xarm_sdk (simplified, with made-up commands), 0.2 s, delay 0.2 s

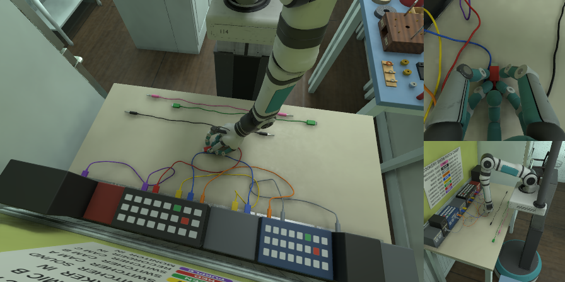R 425 -45 14, 26 -63 -73, -77 32 -55, 24, tips 0 -28 146, 27 -9 147, 7 8 146, 12 -17 93, -10 -5 146. Base. Camera 708 59 735, -39 -15 -91, -22 97 -7
arm.set_servo_cartesian([424.7, -45.1, 14.3, -143.2, -23.7, -129.0])
arm.set_gripper_position(128)
arm.move_thumb(0.0, -28.1, 146.4)
arm.move_index(27.3, -9.2, 146.7)
arm.move_middle(7.4, 7.9, 145.9)
arm.move_ring(12.0, -16.9, 92.9)
arm.move_little(-9.7, -4.8, 145.9)
base.move(0.0, 0.0, 0.0)

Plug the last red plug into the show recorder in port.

arm.set_servo_cartesian([424.5, -45.6, 13.0, -143.3, -23.8, -129.0])
arm.set_gripper_position(99)
arm.move_thumb(0.0, -28.0, 146.8)
arm.move_index(27.4, -9.1, 145.9)
arm.move_middle(-3.2, -2.1, 137.1)
arm.move_ring(11.9, -16.8, 92.9)
arm.move_little(2.3, 1.7, 136.6)
base.move(0.0, -0.1, 0.0)
